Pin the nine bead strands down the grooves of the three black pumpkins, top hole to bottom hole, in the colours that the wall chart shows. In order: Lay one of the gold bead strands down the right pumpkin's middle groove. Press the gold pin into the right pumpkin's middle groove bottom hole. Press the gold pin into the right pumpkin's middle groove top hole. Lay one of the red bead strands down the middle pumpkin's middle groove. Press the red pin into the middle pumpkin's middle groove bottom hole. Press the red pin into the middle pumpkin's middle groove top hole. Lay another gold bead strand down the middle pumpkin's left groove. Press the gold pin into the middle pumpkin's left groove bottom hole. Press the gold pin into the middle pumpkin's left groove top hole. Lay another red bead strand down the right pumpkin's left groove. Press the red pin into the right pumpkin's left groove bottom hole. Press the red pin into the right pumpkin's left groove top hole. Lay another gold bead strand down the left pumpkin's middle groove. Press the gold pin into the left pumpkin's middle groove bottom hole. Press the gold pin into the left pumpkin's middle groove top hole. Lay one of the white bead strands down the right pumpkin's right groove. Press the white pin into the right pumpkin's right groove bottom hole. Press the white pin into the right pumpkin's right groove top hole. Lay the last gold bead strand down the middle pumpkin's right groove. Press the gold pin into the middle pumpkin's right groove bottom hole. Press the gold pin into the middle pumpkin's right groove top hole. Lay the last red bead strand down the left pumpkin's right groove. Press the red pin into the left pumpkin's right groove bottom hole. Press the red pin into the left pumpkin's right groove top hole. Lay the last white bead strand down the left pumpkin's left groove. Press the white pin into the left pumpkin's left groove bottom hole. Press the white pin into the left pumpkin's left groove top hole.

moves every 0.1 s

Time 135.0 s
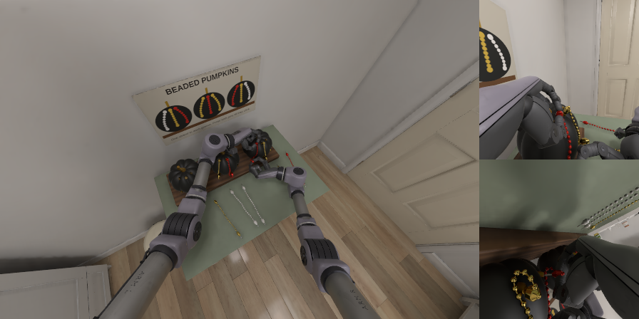C560 R510670345436481574429552452000t514535608i522556609m505545563r488544556l472541551e556643244 L516651355568573498456538419001t515465608i522443609m505455563r488457555l472460551e453629261 E500560

R501501502
hold
hold
hold
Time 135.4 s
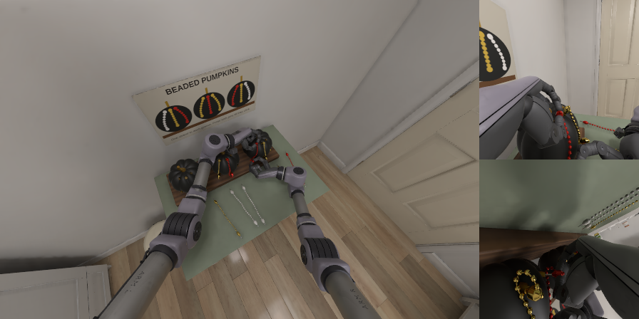C560 R510671345436481574429552452000t514535608i522556609m505545563r488544556l472541551e556643245 L516652355568573498456538419001t515465608i522443609m505455563r488457555l472460551e453629261 E500560

hold
R500500501 L500501501500501501500
R500500502500501499500 L500502501
L500503502
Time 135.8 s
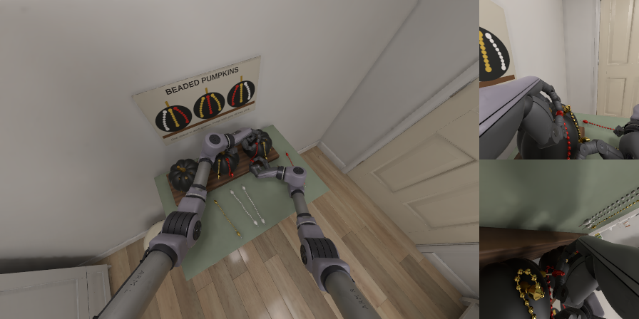C560 R510671345436482575429552452000t514535608i522556609m505545563r488544556l472541551e556643245 L516652356567574497455538419001t515465608i522443609m505455563r488457555l472460551e453628262 E500560

R501500502 Lt501492496i499508496
R501500503 L500503502t501490496i499509496
R501500503i499492496 L500503502t501489495i499510495
R501500503t503509496i499491495 L501503502t502488494i499511493
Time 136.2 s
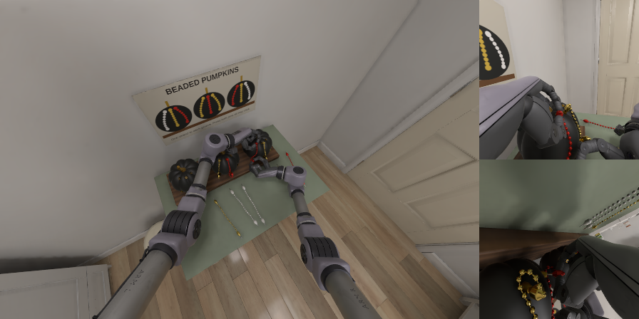C560 R511671346436482575429552452000t514535608i522556609m505545563r488544556l472541551e556642246 L516653356567574497455538419001t515465608i522443609m505455563r488457555l472460551e453627263 E500560

R501500504t503511495i499490494 L501502501t503486493i499513492
R501500504t503512495i499489494
R501500504t504513494i499487493
Rt504514493i499486492
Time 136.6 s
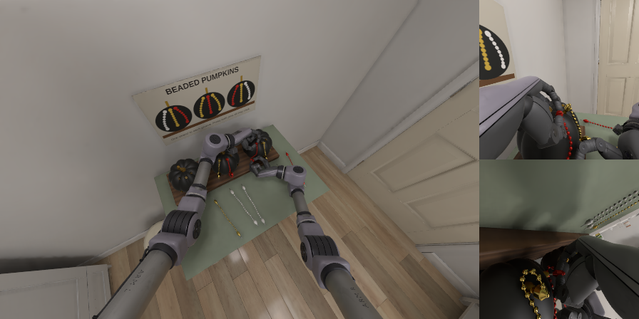C560 R511671347436482575429552452000t513536608i522556609m505545563r488544556l472541551e556641247 L516653356567574497455538419001t515465608i522443609m505455563r488457555l472460551e453627263 E500560

hold
R501499502500500500500
hold
R500500501 L500500501
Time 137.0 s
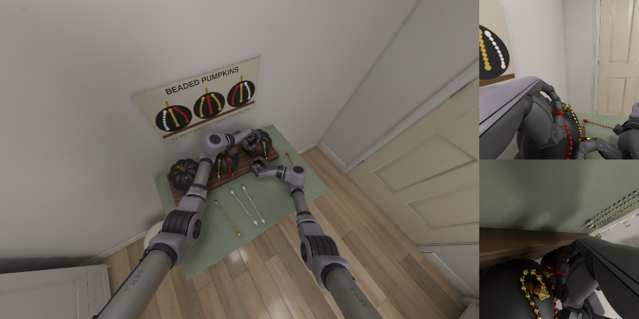C560 R511671347436482575429552452000t513536608i522556609m505545563r488544556l472541551e556641247 L516653356567574497455538419001t515465608i522443609m505455563r488457555l472460551e453627263 E500560

hold
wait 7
Rt504512494i499489493m500500501r500499501l500499501 Lt502488494i499511493m500500501r500500501
Rt503503497i500497497m500499505r500498504l500499504 Lt502496497i500503497m500501505r500501505l500501504
Rt503495500i501506500m500501508r500497508l501497506 Lt501504500i501495500m500502508l501502507
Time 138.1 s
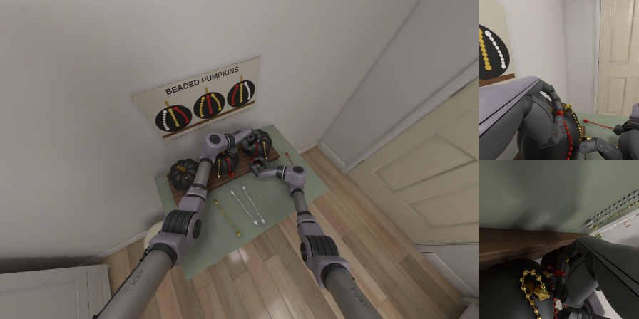C560 R511671347436482575429552452000t513536608i522556609m505544564r488542557l472540552e556641247 L516653356567574497455538419000t515465608i522443609m505456564r488458557l472460552e453627263 E500560

Rt502493501i501509501m500499509r500499507l500499505 Lt501507500i501492500m500500506r500503507l500501506
R500500500t502492502i501509501m500499507r500499506l500499505 L500499500t500508501i501492501m500500506r500502507l500501504
Ri500505501m500499504 L500499500t500505501m500500504r500501505l500501502
Rt500498500i500501500r500499502 Lt500501500i500499500m500500503l500501502
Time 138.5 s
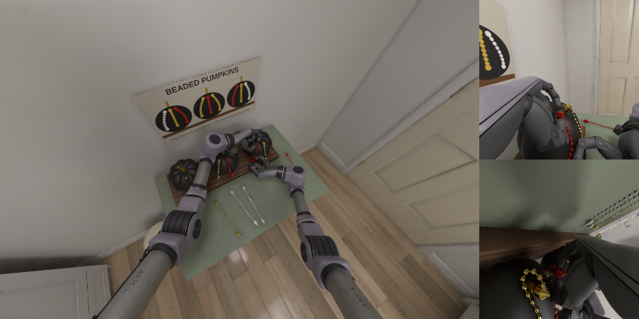C560 R516671350437482575429552453011t516528609i523565610m505543574r489540565l473538559e561641249 L521652359567574496454538419012t516472608i523435609m505457573r489460565l473462559e458627266 E500560

hold
R500499500499502501500 L500499500502501501500i500501500
R500499499497504502500 L500499500504503503500
R500499496494507503500 L499498499507506506500
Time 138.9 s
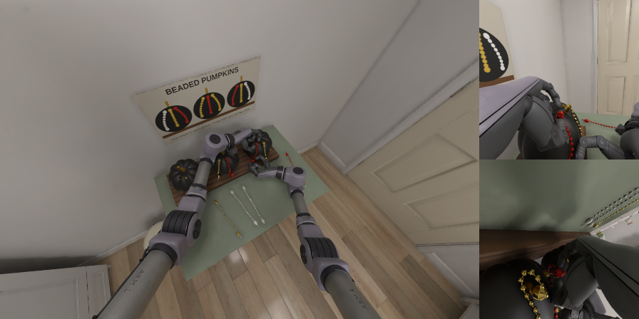C560 R516671350439483577427550454011t515528608i523565610m505543574r489540566l473538559e560642248 L521652359566575497452539422011t516472608i523435609m505457574r489460566l473463560e458626267 E500560

R500498494492511504500 L498494498510508509500
R499498491490513504500 L497492497511509510500
R499497491489513505500 L497491497512510510500
R499496493490513505500 L497491499512510511500
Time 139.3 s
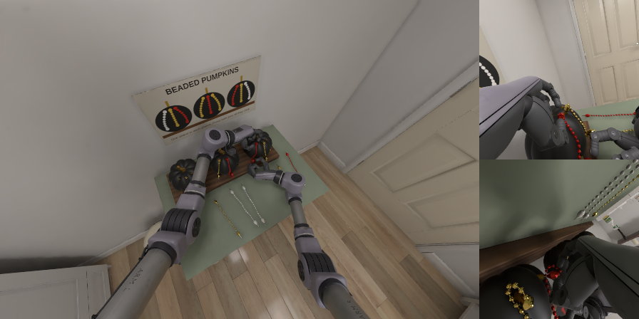C560 R511670344454492589417539461011t515528608i523565610m505543574r489540566l473538559e553649233 L514650355555584503437543436011t516472608i522435609m505457574r489460566l473463560e453626264 E500560

R501497496490514505500 L497493501512510511500
R502497498490514505500 L496495502512509511500
R503497499490513505500 L494498503512509511500
R503496500490514505500 L493497505512510510500
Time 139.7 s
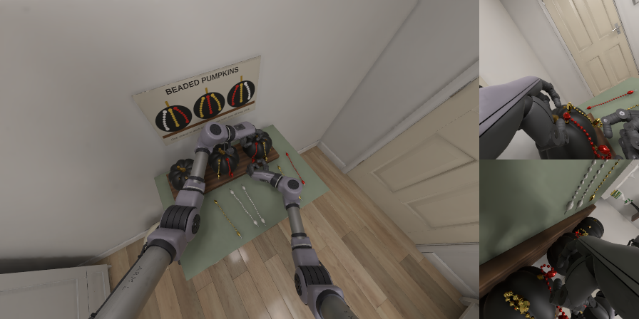C560 R513669343474504597407527474011t515528608i523565610m505543574r489540566l473538559e550652225 L512648356541590513422542454011t516472608i522435609m505457574r489460566l473463560e452624266 E500560

R503496501490514505500 L492497506512510510500
R503496500489513505500 L492497506512510511500
R504496500489513505500 L492497506512509511500
R504497501490514505500 L492500508512509510500
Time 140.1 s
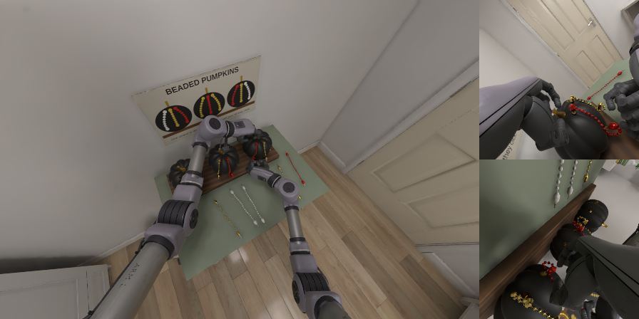C560 R515668343491517598402518488011t515528608i523565610m505543574r489540566l473538559e548653221 L508647359530592523411536471011t516472608i522435609m505457574r489460566l473463560e451620269 E500560

R502498501490514505500 L492504510512510511500
R501498501490513505500 L493507511511510511500
R501499501490513505500 L495510513512509511500
R501500500491511504500 L497510512512509510500
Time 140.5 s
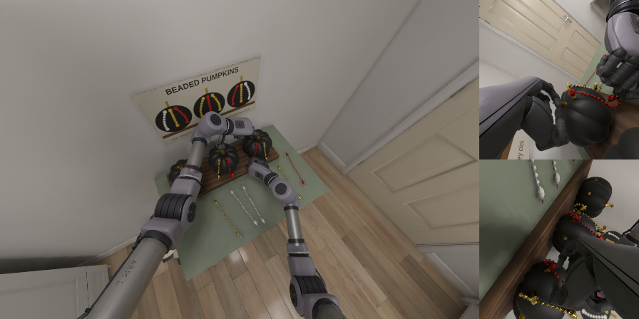C560 R522667347513533593401510510011t515528608i523565610m505543574r489540566l473538559e550652223 L510649368519591538403523494011t516472608i522435609m505457574r489460566l473463560e456615276 E500560

R500500499493509503500 L498508510512509510500
R500500500496506503500 L499506508511508509500
R500500500498502502500 L500503504508506507500
R500501500499500500500 L500504501505504505500
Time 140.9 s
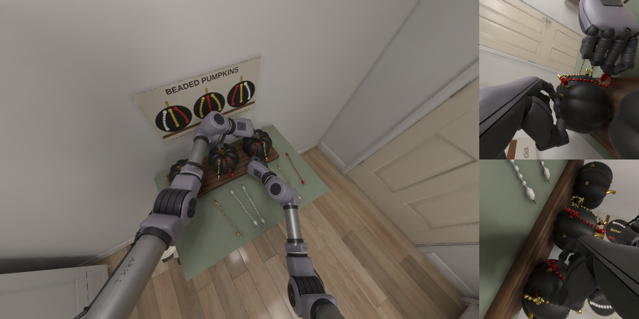C560 R522668346520540589402507519011t515528608i523565610m505543574r489540566l473538559e549652223 L509652372513586550401510508011t516472608i522435609m505457574r489460566l473463560e456611278 E500560

L500507500
R500501502 L500508499
R501502504 L500508498
R501502506 L500507498
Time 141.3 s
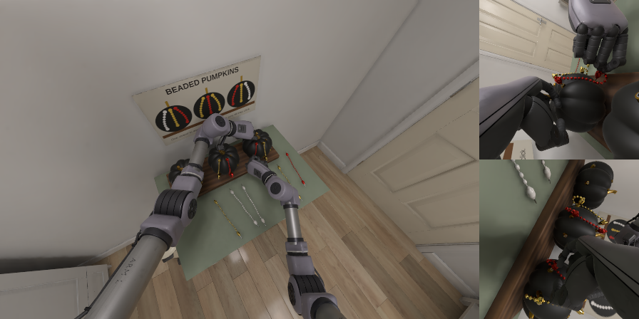C560 R517669344519541589402507518011t515528608i523565609m505543574r489540566l473538559e545653221 L504655369511585552401507509011t516472608i522436609m505457574r489460566l473463560e452613274 E500560

R501502507 L499505498
R501503507 L499505498
R501503508i500502503 Li500499501
R502503509i500503504 Li500499502
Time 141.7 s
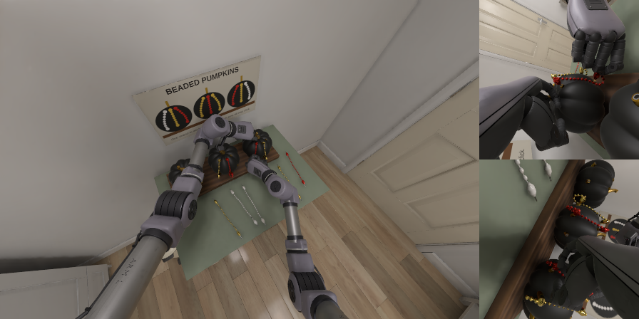C560 R517670346518541589402507517010t515528608i522562606m505543574r489540566l473538559e545652222 L504656368512585552401508509010t516472608i522436608m505457574r489460566l473463560e452613274 E500560

R503503510i500505506
R504503509
Ri500506506
R503500504i500507507 L500503501i500498502
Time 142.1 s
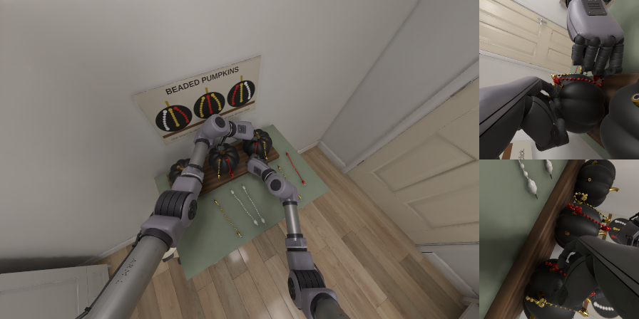C560 R517670347518541589402506517010t515528608i522562606m505543574r489540566l473538559e546652224 L504656368512585552401508509010t516472608i522436609m505457574r489460566l473463560e452613274 E500560

R502498499i500508507 L500500502i500498503
R500495491i501508507 L501493500
R497491482 L502482498i500497503
R496491478i500504502 L505478492i500500499
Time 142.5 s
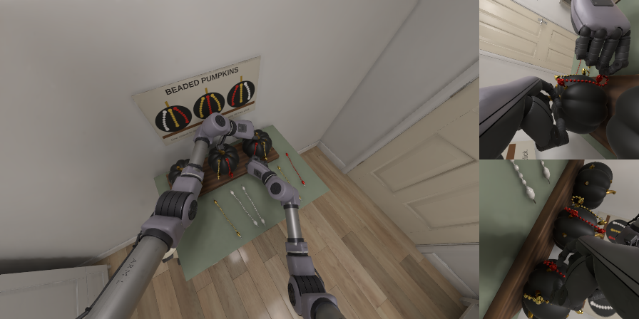C560 R522667345520541589402507518014t515528608i523569614m505543574r489540566l473538559e549652222 L510651371512585552401508510011t516472608i523434612m505457574r489460566l473463560e457613277 E500560

R497493483i500497497 L508482485
R499496491t500501500i500495496 L510490480
R500498497i500495496 L511497478
L509504481
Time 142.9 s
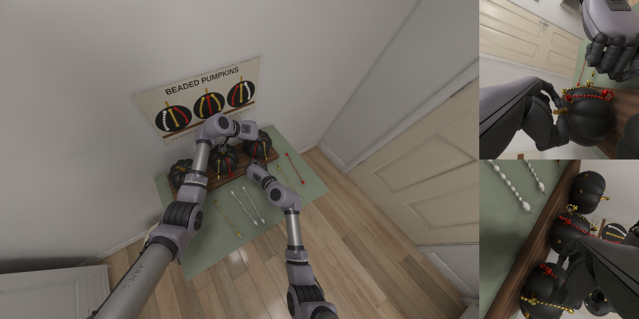C560 R521665341520540589402507519011t515528608i523565611m505543574r489540566l473538559e548653217 L514646363512585552401507510011t516472608i523435610m505457574r489460566l473463560e460621270 E500560

L506506487
L503505493
hold
hold
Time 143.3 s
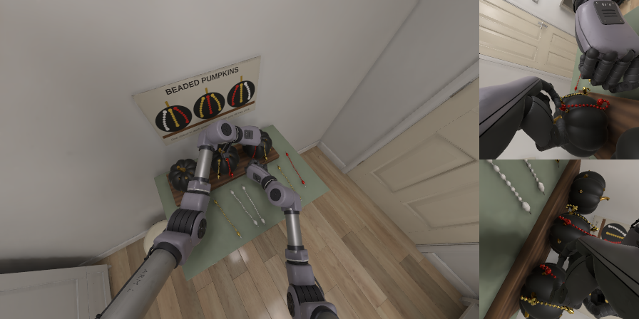C560 R521665341520540589402507519010t515529608i522565610m505543574r489540566l473538559e548653217 L515648359512585552401507510011t516472608i523435610m505457574r489460566l473463560e462625267 E500560

hold
hold
hold
L500502502
L501504503
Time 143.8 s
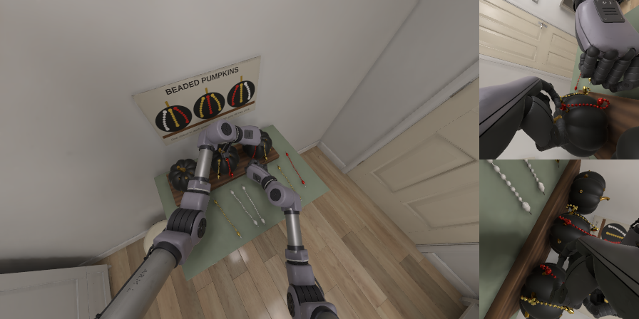C560 R516666337519540589402507518010t515529608i522565610m505543574r489540566l473538559e544654214 L510649357511585552401507509011t516472608i523435610m505457574r489460566l473463560e457625264 E500560

L502505503
L502505503
L501506503
L501507503
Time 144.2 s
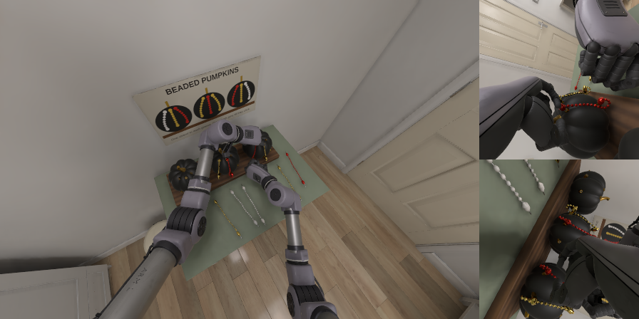C560 R516666337519540589402507518010t515529608i522565610m505543574r489540566l473538559e544654214 L511651358512585551401508510010t516472608i522438607m505457574r489460566l473463560e457624264 E500560

L501507503
R500500500 L501508503i500497504
L500509504i500496504
Li500495504
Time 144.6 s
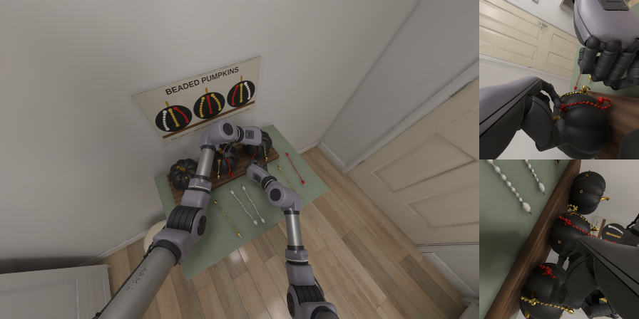C560 R516666337519540589402507518010t515529608i522565610m505543574r489540566l473538559e544654214 L511652358512585551401508510009t516472608i522438607m505457574r489460566l473463560e457623265 E500560

L499506503i501494505
hold
Li501493506
L499506502
L498502500i501492507
L497497497
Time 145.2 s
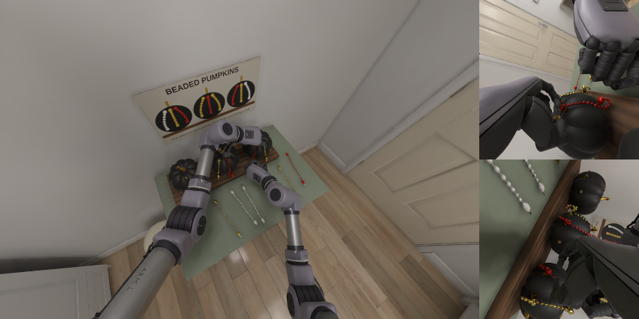C560 R516666337519540589402507518010t515529608i522565610m505543574r489540566l473538559e544654214 L511651358512585551401508510010t516472608i522437609m505457574r489460566l473463560e457624265 E500560

L497492494i501493505
L498487492
L499483493i500499500
L498481494i500504497
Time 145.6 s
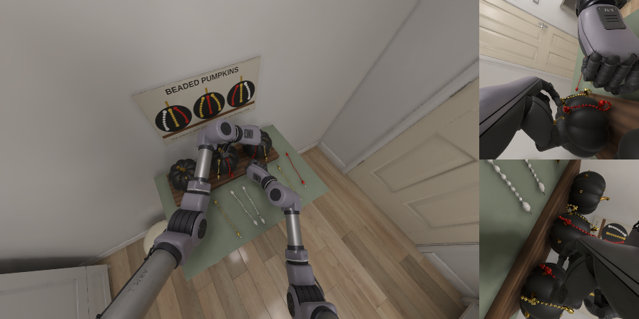C560 R516666337519540589402507518010t515529608i522565610m505543574r489540566l473538559e544654214 L510646355511585552401508509013t516472608i523430614m505457574r489460566l473463560e458626263 E500560

L499484496i500505496
L500490497
L500495498
hold
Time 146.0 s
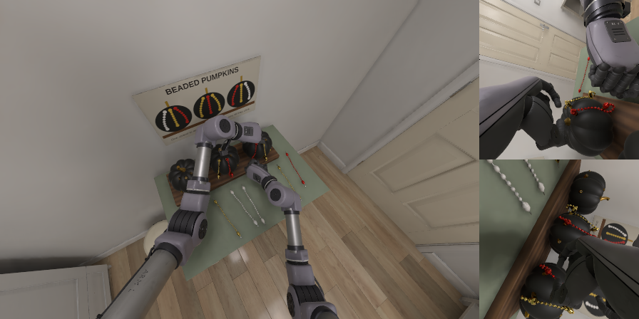C560 R516666337519540589402507518010t515529608i522565610m505543574r489540566l473538559e544654214 L509641354511585552401507509011t516472608i523435610m505457574r489460566l473463560e458626263 E500560

L500500500
hold
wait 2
B498498503
B493492513
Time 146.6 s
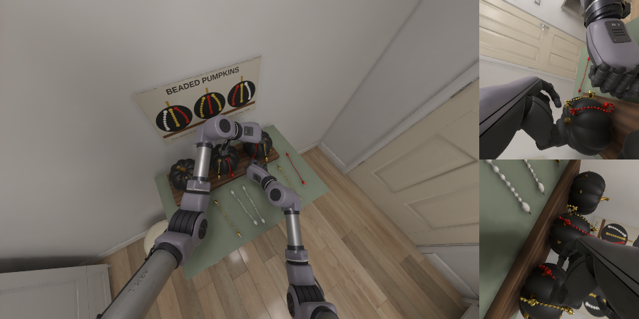C560 R515666337519540590402507517010t515529608i522565610m505543574r489540566l473538559e544654214 L509641353511585552401507509011t516472608i523435610m505457574r489460566l473463560e458626263 E500560

B487482527
B480473540
B474464552
B470458561
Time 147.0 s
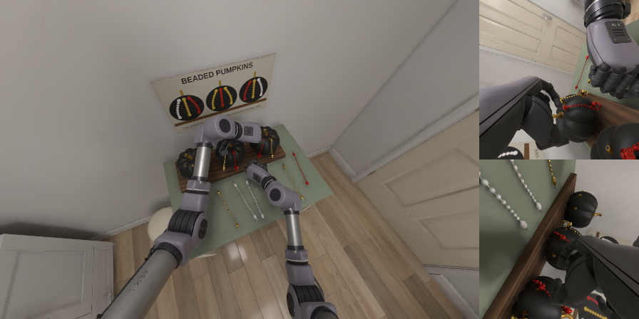C560 R518667339517540590401507515010t515529608i522565610m505543574r489540566l473538559e547655217 L511642355510585552401507507011t516472608i523435610m505457574r489460566l473463560e462627266 E500560

B467453569
B465451572
B465450572
B466451570
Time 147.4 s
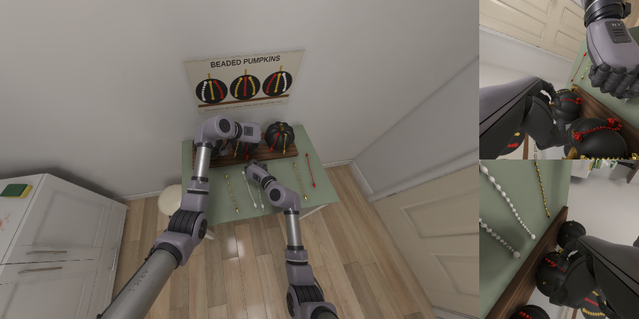C560 R521665340517540590401507515010t515529608i522565610m505543574r489540566l473538559e551653218 L514640356510585552401508506011t516472608i523435610m505457574r489460566l473463560e465625267 E500560

B469455566
B472460559
B476466550
B481473539
